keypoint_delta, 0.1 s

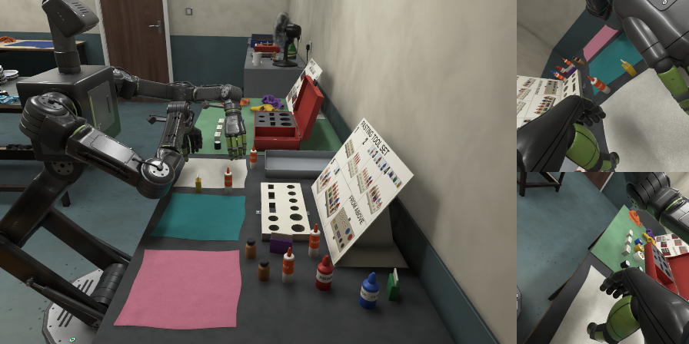R -252 547 1256, 7 100 0, 0 0 100, 58, tips 15 11 124, 21 84 125, 4 86 125, -12 85 122, -28 87 109. L -84 539 1263, 10 100 0, -6 1 100, 62, tips 15 -9 124, 21 -86 126, 4 -85 125, -12 -85 121, -28 -87 109. Base. Camera 620, 1 44 90, 100 -2 0

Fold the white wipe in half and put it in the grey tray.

R499510502501501495501501504t500498500i500501500m500499500r500500500l500500500 L498515500504500495494501504t500497500i500502500m500500500r500500500l500500500 B500500500
